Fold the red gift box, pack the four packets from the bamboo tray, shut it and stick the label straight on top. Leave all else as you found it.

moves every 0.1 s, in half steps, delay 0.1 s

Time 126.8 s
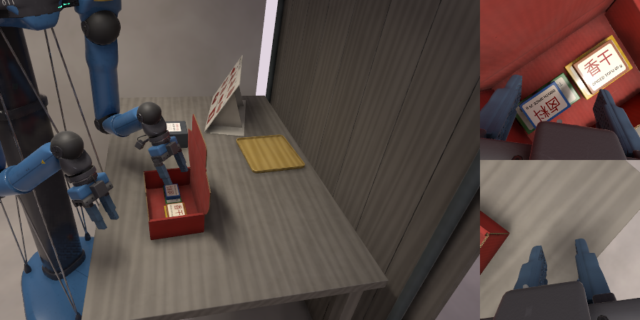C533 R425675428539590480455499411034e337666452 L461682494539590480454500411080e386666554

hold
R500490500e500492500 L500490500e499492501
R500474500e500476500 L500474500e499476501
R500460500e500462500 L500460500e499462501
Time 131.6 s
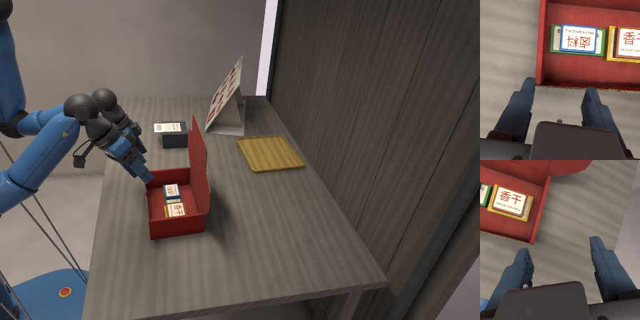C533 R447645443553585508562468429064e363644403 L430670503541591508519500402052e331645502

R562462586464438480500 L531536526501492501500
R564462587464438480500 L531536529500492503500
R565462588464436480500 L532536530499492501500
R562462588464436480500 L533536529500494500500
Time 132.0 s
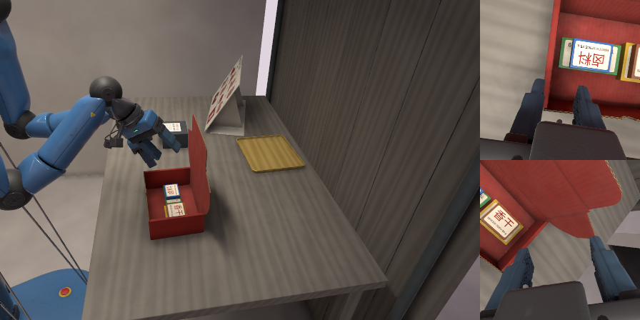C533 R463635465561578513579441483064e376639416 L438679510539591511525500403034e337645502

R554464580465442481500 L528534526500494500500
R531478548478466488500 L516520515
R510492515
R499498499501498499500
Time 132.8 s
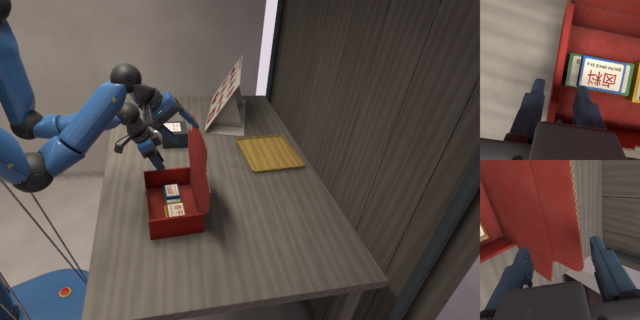C533 R472629478564575519572434522064e385632425 L443685514539591512529500404034e341645502

R501500501 L501500501
R503500503
L500500500
hold
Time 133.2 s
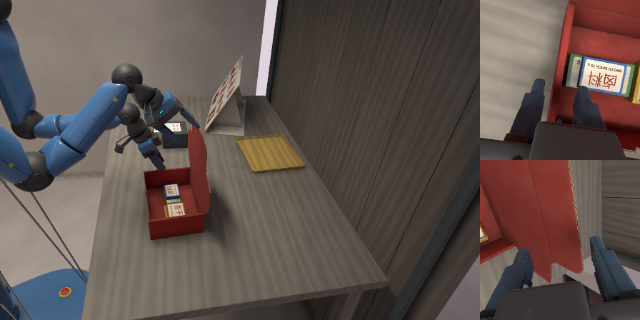C533 R472629479564575519572434522064e386632425 L443685515539591512529500404034e342645502

hold
R520522505499500504500 L500530500
R541546511497500509500 L500560500
R550556514497500509500 L500570500
R544552514499500507460 L500564500500500500466
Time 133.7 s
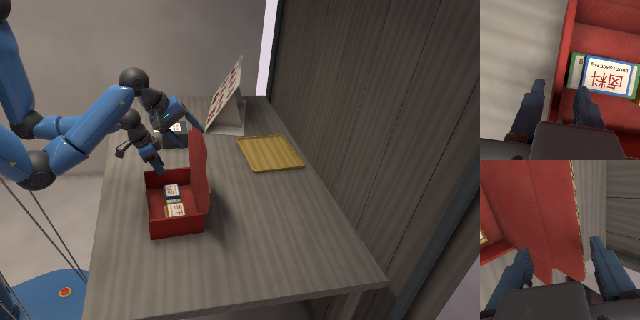C533 R477634480561577518574436522064e388631426 L443692515539591512529500404034e341645502

R521534506499500504460 L500540500
R497516500499500501460
R483512495 L497498500
R479512494501500499460
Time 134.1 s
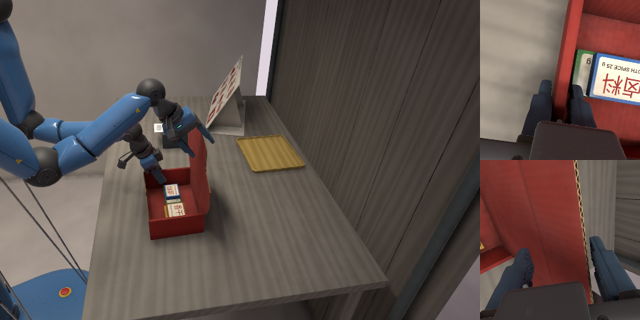C533 R483642481558579517576439523063e391629427 L444701515539591512529500404020e341645502

R481516494501500496460 L499502499
R489516495504500487490 L501506499
R496516496512500467491
R497510497518500446495
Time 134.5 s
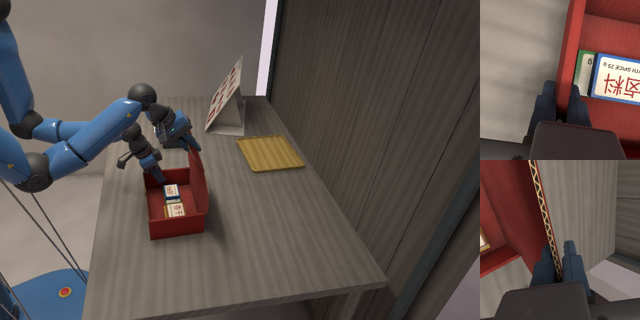C533 R478645480561577518573436522008e385633424 L443701515539591512529500404013e341645502

R494510497521500437495
R494512497519500436479
R499504499517500444500
R497502500514500453500
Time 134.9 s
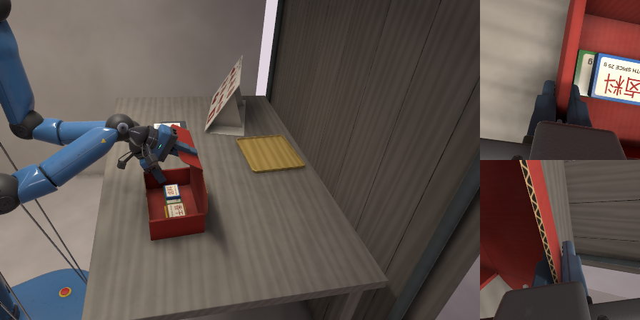C533 R477648479587542526540409512007e369641412 L444701514539591512529500404013e341645502

R499502501513500457500
R499504501512500464500
R500502500509500470500
R500504500508502471500
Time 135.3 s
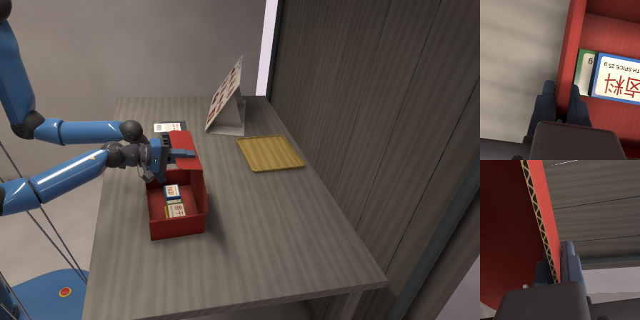C533 R477649479595510529510401503006e363643407 L444701514538592512529500404013e341645502

R503506500509502473500
R503506500508502474500
R503508500508502471500
R503510500509502470500
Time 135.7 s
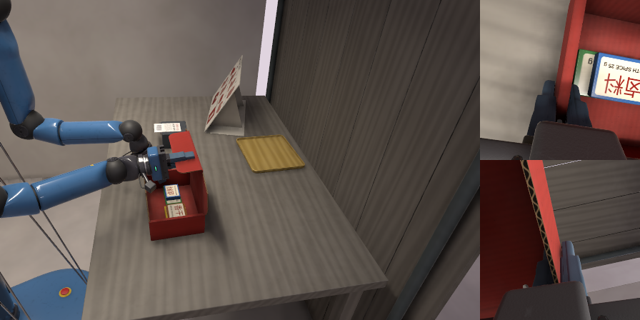C533 R477650479595488529489401497006e364643408 L443701514539592512529500404013e341645502

R504512498509502470500
R503510500506502481537
R504506498497502509500
R501502496490504531500 L499504501500500500540
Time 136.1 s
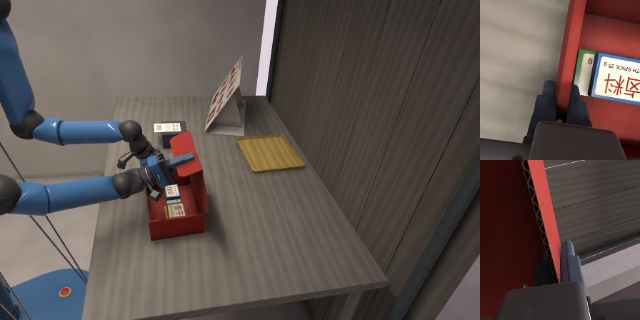C533 R477650480590466528467406490006e370641413 L443701514539591512529500404013e341645502

R498500496488502536500 L499504501500500500540
R500498497490502531500 L499504501500500500540
R500494500492502529500 L499502501500502500540
R500494500494500527500 L499500501500502500539
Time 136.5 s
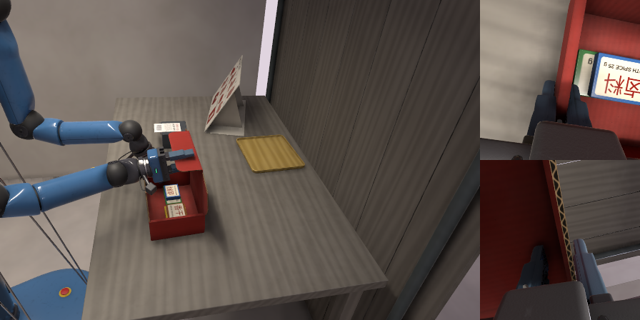C533 R477650479595490528490401497037e364643408 L443701514539592512529500404017e341645502

R499494501492500526500 L499498501501500499500
R499496501493500516500
L499498499500500500500
hold
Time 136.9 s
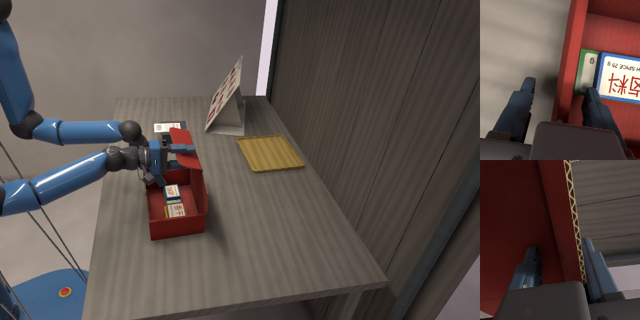C533 R477649480596507529507400502044e363643407 L443701515539591512529500404053e340645502

hold
hold
hold
R460488476498500511512 L500494500
R423478450494500524500 L500484500
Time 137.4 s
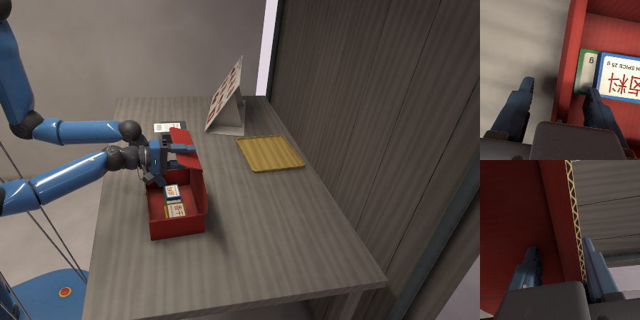C533 R477649480596508529507400503044e363643407 L443701515539591512529500404056e340645502

R437494424500504538500 L499448499
R474522405509510552500 L500408500500502500500
R512548402512512563500 L509410511497522500500
R539562408514512570500 L522434526494546497500
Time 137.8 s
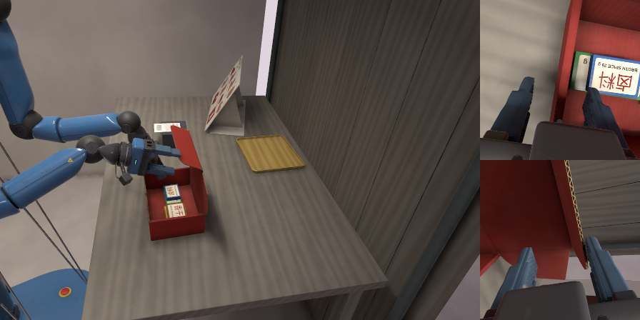C533 R465648464591533526534406501056e353645398 L443690515539591511528500404056e341645502

R555568423517506573500 L534456543493562496500
R563568436519496573500 L540468557493566493500
R568558448522486567500 L543474565493568490500
R567546458525480564500 L542476569493568488500
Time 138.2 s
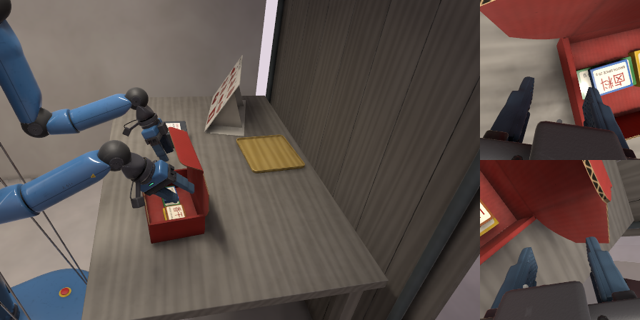C533 R475663447563572530577437489056e367643402 L449679523542590489487495401056e350644506

R554532471526476557500 L536476564492566482500
R542518484526476549500 L532478557491564480500
R528510499524478542500 L525482543491562480500
R519504509524478539500 L521484528492560479500
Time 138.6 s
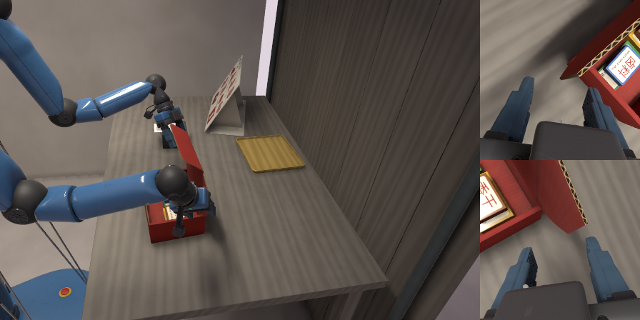C533 R488671440521582552597477497056e397632400 L458674537541583462440493421056e366639519

R508502524521484530500 L520488499492550482500
R500500538515490519500 L523492472493536488500
R492502558507494510500 L528496450496522493500
R491500574 L535498434
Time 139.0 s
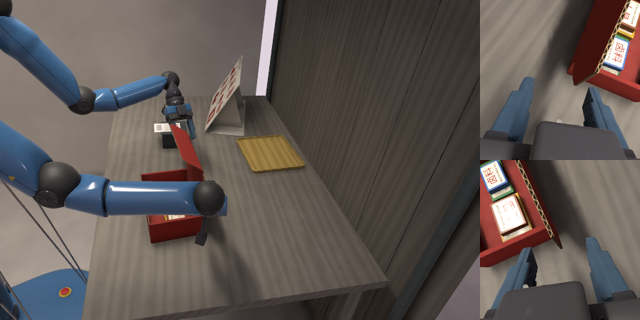C533 R491671444497576565600498507056e414619400 L462671539534576444416498446056e376632528

R492500561 L526500445
R495500528 L511500477
hold
hold
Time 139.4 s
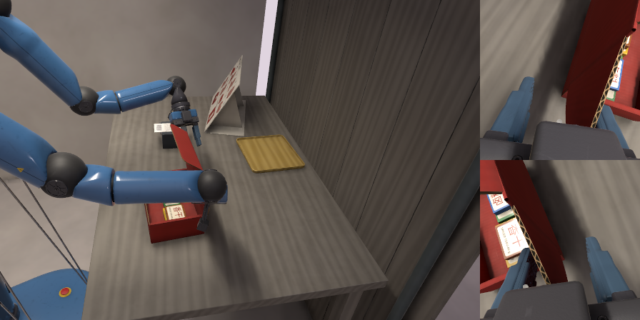C533 R490671457494574567600501509056e415617405 L468671527531574441412499452056e379631524

hold
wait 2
R499498499 L499498499
hold
hold
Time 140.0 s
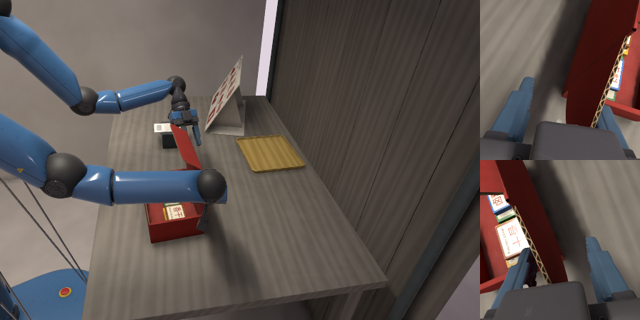C533 R489671456494574567600500508056e414618405 L468671527531574441412499452056e379632524

R499500499 L496500499501500499500
R498500493501496496500 L487500491503496494500
R498500487504492493460 L478500482503490491460
R495498490503492494460 L480498484501492493460
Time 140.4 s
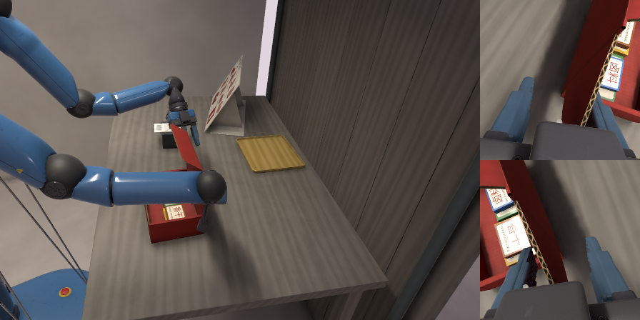C533 R489671456494574567600499510056e414618405 L467671527534574442413501451056e377633523

R493498496500496497460 L487498491500498497460
R493500499500502500500 L493500496500498500500
R493500502500506500460 L494500497499496501460
R492500500500512500462 L493500496499488501472
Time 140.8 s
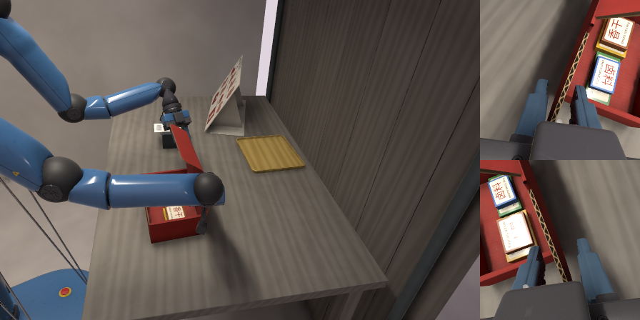C533 R488671454495574568599497512030e413619404 L463671524538574444415504447021e371636520

R490500499500522500500 L490500493500478500500
R484502499501542499500 L487500488500458497500
R480502501503560497500 L487500485500440494500
R476502502507570496500 L484500485498430493500
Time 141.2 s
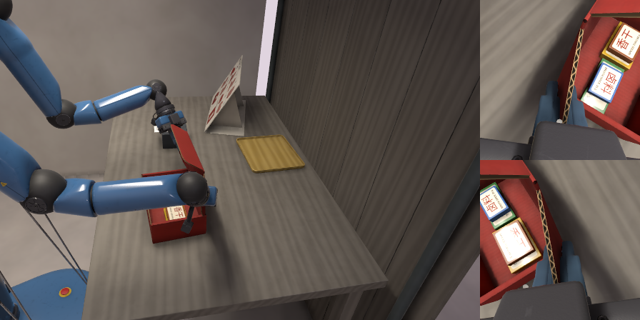C533 R486671455507573568600496494006e403628403 L462671523548573452426504433007e363640515

R476502505508574494500 L484502482498428490500
R476506508510574493500 L487504482498426487500
R478506509511572491500 L488504481497428486500
R480508509514562488500 L489506482497438483500
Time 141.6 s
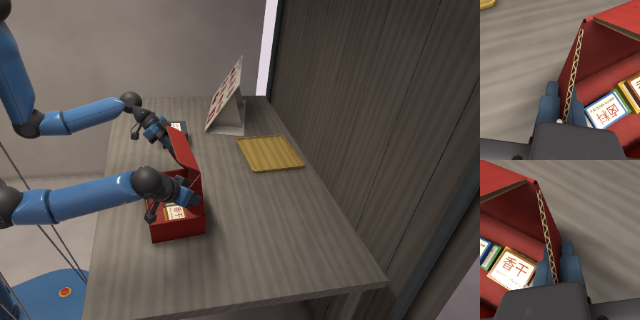C533 R480672455550567555577494437006e378640402 L458672519573567489479506402007e342645504

R483508506514554488500 L491506483498448482500
R483510506515548487500 L492508485497452480500
R485512505516542485500 L491510486496458477500
R485512505516536482500 L490510488498464476500
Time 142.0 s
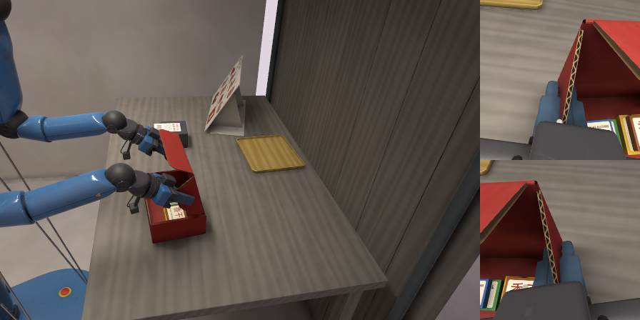C533 R477673457572557538549496413006e362644401 L456673516580558516516504401007e329645502

R483514503518530481500 L488512489499470475500
R483514501518522478500 L487514491501476473500
R486516498515516475500 L488514492501484473500
R489514498513508477500 L489514495503490476500
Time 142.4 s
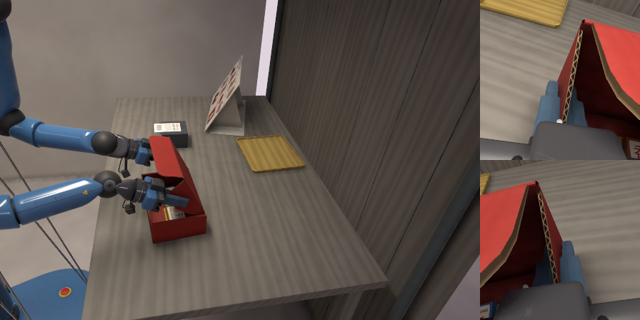C533 R474675457588541526527503404006e355645398 L454675513585540534538498408006e325644504

R490514496509504478500 L489512498506496479500
R490512496508502480500 L490512499506498481500
R493514496506502481500 L493512499506500481500
R493514496505500483500 L493512499505500483500
